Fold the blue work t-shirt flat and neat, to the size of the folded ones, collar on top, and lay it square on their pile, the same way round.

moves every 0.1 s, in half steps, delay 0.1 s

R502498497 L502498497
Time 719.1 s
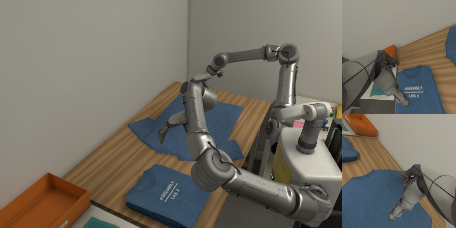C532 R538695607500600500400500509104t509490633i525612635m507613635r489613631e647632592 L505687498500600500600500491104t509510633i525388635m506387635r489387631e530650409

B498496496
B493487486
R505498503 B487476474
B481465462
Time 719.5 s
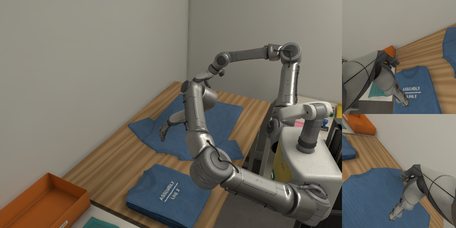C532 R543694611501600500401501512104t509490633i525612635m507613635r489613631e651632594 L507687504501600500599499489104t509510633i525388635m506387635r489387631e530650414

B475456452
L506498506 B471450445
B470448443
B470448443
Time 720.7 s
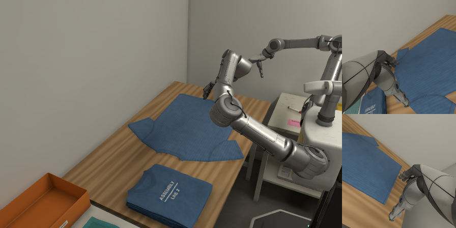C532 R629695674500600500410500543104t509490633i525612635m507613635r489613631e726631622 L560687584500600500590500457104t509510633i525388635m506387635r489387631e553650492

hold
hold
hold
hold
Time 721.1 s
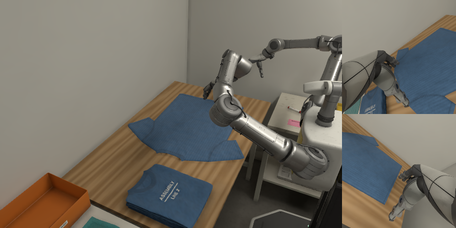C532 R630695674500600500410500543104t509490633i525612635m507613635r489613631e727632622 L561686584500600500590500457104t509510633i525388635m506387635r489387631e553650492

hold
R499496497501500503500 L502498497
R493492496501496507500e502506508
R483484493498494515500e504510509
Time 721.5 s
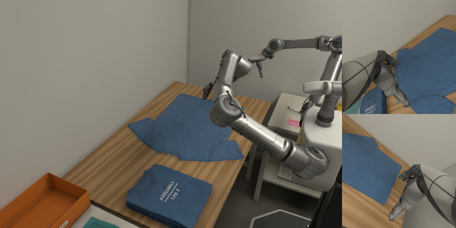C532 R628694674498600500410499543104t509490633i525612635m507613635r489613631e727632622 L560687584500600500590500457104t509510633i525388635m506387635r489387631e553650492

R473476492498492524500e509516512
R463468493498490531500e514522517
R457458499502490538500e515528522
R458452509502494542500e519532524
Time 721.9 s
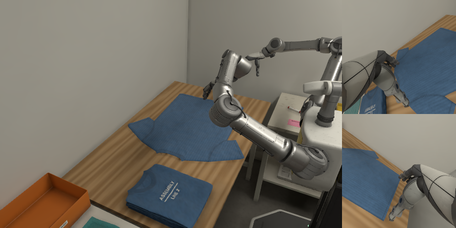C532 R621689673480598498409482537104t509490633i525612635m507613635r489613631e729635624 L561687584500600500590500457104t509510633i525388635m506387635r489387631e553650492

R461448520502500545500e519538527
R468450532504506546500e518542529
R476458544504512541500e516544532
R485476556502520533500e513546535
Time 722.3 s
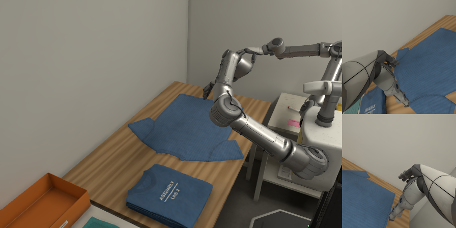C532 R612678680449586501420452537104t509490633i525612635m507613635r489613631e733642628 L561687584500600500590500457104t509510633i525388635m506387635r489387631e553650492

R493498562500526525500e507548536
R499526564495528513500e503550536
R504556555491528500500e497548537
R506586542492524486500e493546537
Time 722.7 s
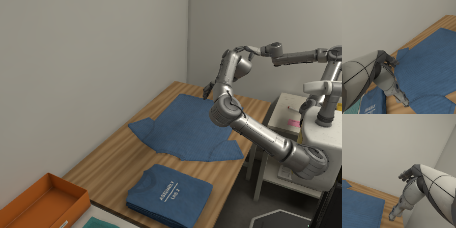C532 R610679694438578510436442551104t509490633i525612635m507613635r489613631e735651635 L561687584500600500590500457104t509510633i525388635m506387635r489387631e553650492

R511624525491518467500e486546541
R514626508494508458500e481542538
R521620491497498452500e478532531
R524612477498490451500e478526527
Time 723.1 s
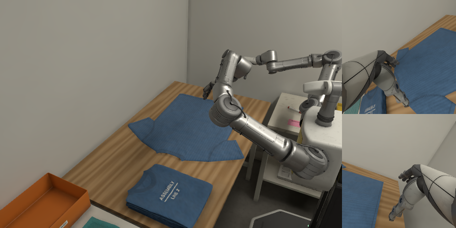C532 R613705699459591509430462560104t509490633i525612635m506613635r489613631e734660642 L561687584500600500590500457104t509510633i525388635m506387635r489387631e553650492

R525596468496484454500e477520524
R522580462495480460500e478518522
R520564461494480467500e480516519
R517546466494484474500
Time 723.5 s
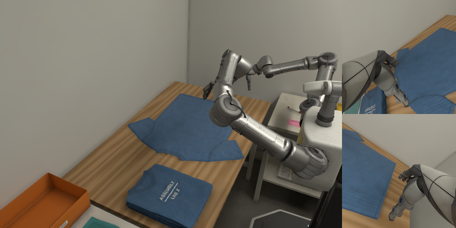C532 R619726692488599503415489551104t509490633i525612635m506613635r489613631e730664647 L561686584500600500590500457104t509510633i525388635m506387635r489387631e553650492

R512528475496488482500
R506514485499492490500
R504504493
hold
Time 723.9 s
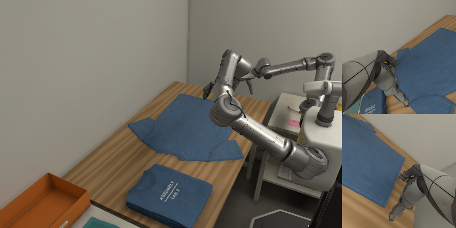C532 R622732687500600500410500544104t509490633i525612635m506613635r489613631e728666649 L561687584500600500590500457104t509510633i525388635m506387635r489387631e553650492

hold
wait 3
R502494497
hold
hold
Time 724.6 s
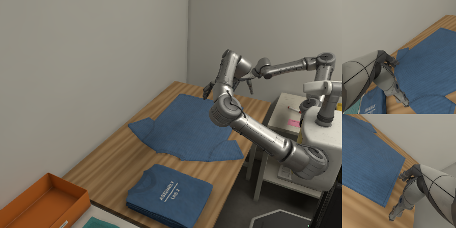C532 R622732687500600500410500544104t509490633i525612635m506613635r489613631e728665648 L561687584500600500590500457104t509510633i525388635m506387635r489387631e553650492

hold
R500502496t500502501i500498501m500498500r500498500 L509512491500502500500t500498501i500502501m500502500r500502500
R500506496t501505501i500495501m500495500r500495500 L520526484t501495501i500505501m500505500r500505500
R501508498t501506500i500496500m500495500r500495500 L527532481500504500500t501494500i500504500m500505500r500505500
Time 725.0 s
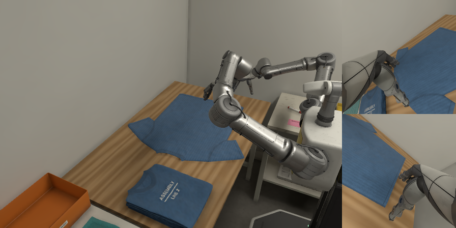C532 R622732687500600500410500544103t509491633i525611635m506612635r489612631e728665648 L562689583500600500590500456104t509509633i525389635m506388635r489388631e552650492

R501510498t501506500i500497499m500494500r500494500 L528536479500504500500t501494500i500503499m500506500r500506500
R501512498t501507500i500498498m500493500r500493500 L531542478500506500500t501493500i500502498m500507500r500507500
R499512497501500498500i500495498m500494500r500494500 L532544476500506500500i500505498m500506500r500506500
R502514497t501507500i500493499m500493500r500493500 L534546476500506500500t501494500i500507499m500507500r500507500
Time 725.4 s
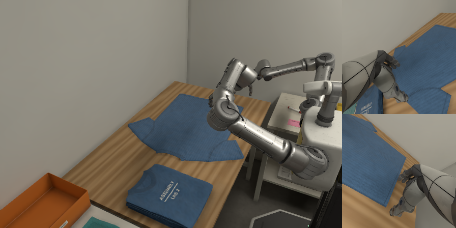C532 R622735687500600500410500544087t510500634i524603636m506603635r489603631e728666649 L568697579500600500588500453087t510500634i525397636m506397635r489396631e550653490

R502516497t501508500i500491500m500492500r500492500 L534550476t501492500i500509500m500508500r500508500
R501516498t502510500i500490500m500490500r500490500 L534552476501504498500t502490500i500510500m500510500r500510500
R499516497t502510500i500490500m500489500r500489500 L534554476499506497500t502489500i500510500m500511500r500511500
R499516497t502511500i500490500m500489500r500489500 L535554474498506499500t502489500i500510500m500511500r500511500
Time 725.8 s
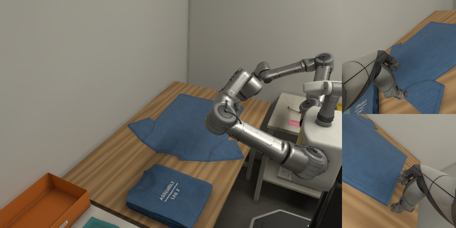C532 R622739687501600500410500544066t512510634i524591635m506593635r489593631e727666649 L575709574500600501586500450066t512490634i524408635m506407635r489407631e548657489

R501518498t502510500i500489500m500489500r500489500 L534554476500506500500t502490500i500511500m500511500r500511500
R501518498t502509500i500495500m500490500r500495500 L533556477500506500500t501491500i500506500m500506500r500505500
R499518497t501508500i500495500m500495500r500495500 L531558478t500494499i500504499r500505500
R501516498t500502500i500496500m500495500r500495500 L528556479500504500500t500502500i500501500m500501500r500501500
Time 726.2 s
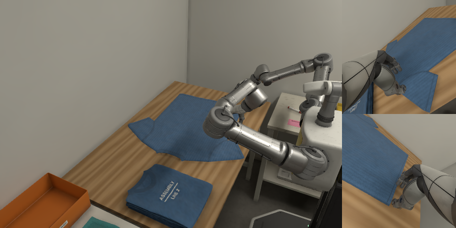C532 R622743687501600500410500544042t514522634i524581635m506579635r489582631e726667650 L582721569500600500584501446043t514478634i524419635m506419635r489418631e546663490

R501516498t500502500i500496500m500496500r500495500 L527554481500504500500t500501500i500503500m500504500r500504500
R502516497t500499500i500499500m501500500r500496500 L523552483498504499500t500498501i500503501m500505500r500505500
R501516498t501510498i500495499m500498499 L522552485498504499500i500504500m500505500
R499516497t500500501i500499500m500499500 L519550486500504500500t501496500i500503500
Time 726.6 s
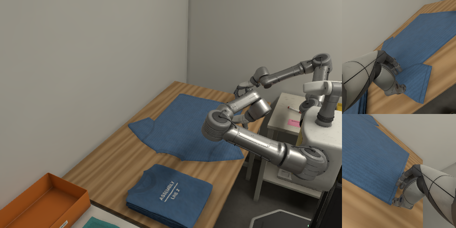C532 R622748687501600500410500544036t514524634i524577635m507576635r489576631e725668651 L588734566500600500583500444038t514477634i524423635m506423635r489423631e545668494

R499514497t500501500m500499500 L517546486t501493498i500504499m500502499
R501514498t501512497i500493499m500496499 L514542487500502500500t501484496i500509498m500505498
R501512498t500501500i500499500m500499500 L515540490t499500500i500499500m501500500
R499510497t499497501m500500501 L514538492500502500500t500496500i500502500m500501500
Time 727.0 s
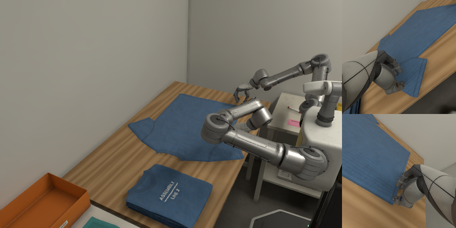C532 R622751688501600500410501544023t516533633i524572635m507573634r489575631e724669652 L591744564500600500581500442021t516466632i524430634m506428634r489425631e545674497

R501510498m500502501 L509536491t499508502i500496501m500498501
R502510497 L509530491
R502508497 L508528493501502498500
R501506498 L506524494
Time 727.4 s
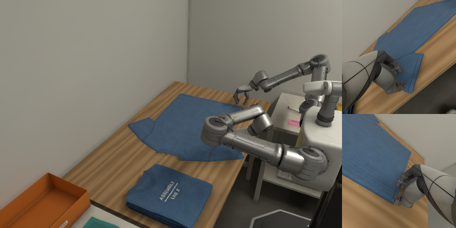C532 R621754687500600500410500544031t515527634i524574635m507575635r489575631e723670653 L593752562500600500581500441030t515472634i524426635m506426635r489425631e545680500

R499504497 L503520495
R499502497
L502502497
R502498497
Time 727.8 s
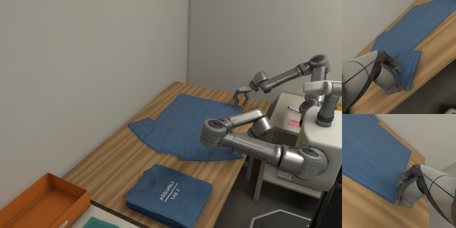C532 R621755688501600500410500544031t515527634i524574635m507575635r489575631e723670653 L594755562501600500581500441031t515473634i524426635m506426635r489425631e544683500

hold
L501498498
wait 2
L502496497
hold
L501498498
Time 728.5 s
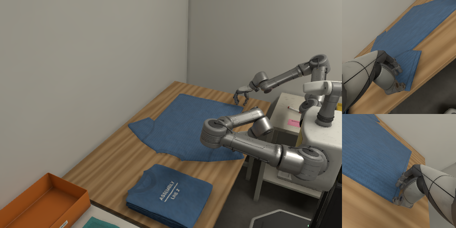C532 R621755687501600500410500544031t515527634i524574635m507575635r489575631e723670653 L594755562501600500581500441031t515473634i524426635m506426635r489425631e545683500

hold
hold
R499502497 L499504497
R499508497 L499510497
R499512497 L497514496
